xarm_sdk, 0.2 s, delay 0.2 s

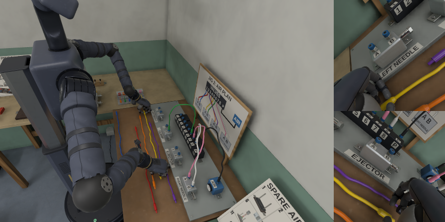R 326 -367 19, 5 -4 -100, 97 -23 5, 10, tips 18 29 107, 18 65 108, 6 44 74, -10 40 66, -21 39 59. L 439 128 4, -6 1 -100, -97 23 7, 2, tips 18 -34 107, 19 -56 108, 7 -45 63, -10 -43 56, -22 -42 51. Base. Camera 97 -815 843, 38 68 -63, 89 -46 4
right.set_servo_cartesian([325.9, -366.6, 19.1, 177.0, 1.5, 76.4])
right.set_gripper_position(91)
right.move_thumb(17.7, 29.2, 106.8)
right.move_index(17.8, 65.2, 107.5)
right.move_middle(6.1, 43.7, 73.9)
right.move_ring(-9.6, 40.1, 65.8)
right.move_little(-21.4, 39.4, 59.5)
left.set_servo_cartesian([439.2, 127.9, 3.6, 176.2, 0.0, -103.1])
left.set_gripper_position(15)
left.move_thumb(17.8, -33.7, 106.5)
left.move_index(18.5, -56.2, 108.1)
left.move_middle(6.7, -44.6, 62.9)
left.move_ring(-10.4, -42.6, 55.6)
left.move_little(-22.0, -41.7, 50.6)
base.move(0.0, 0.0, 0.0)

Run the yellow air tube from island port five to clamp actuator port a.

right.set_servo_cartesian([326.5, -366.4, -1.4, 177.1, 0.1, 76.5])
right.move_thumb(17.7, 29.2, 106.7)
right.move_index(17.3, 65.3, 107.9)
right.move_middle(6.0, 43.8, 74.1)
right.move_ring(-9.7, 40.1, 65.6)
right.move_little(-21.0, 39.4, 59.6)
left.set_servo_cartesian([439.2, 128.0, 3.6, 176.2, 0.0, -103.1])
left.set_gripper_position(5)
left.move_thumb(18.4, -38.6, 103.7)
left.move_index(19.5, -50.4, 104.3)
left.move_ring(-10.6, -42.9, 55.4)
left.move_little(-21.5, -41.7, 50.5)
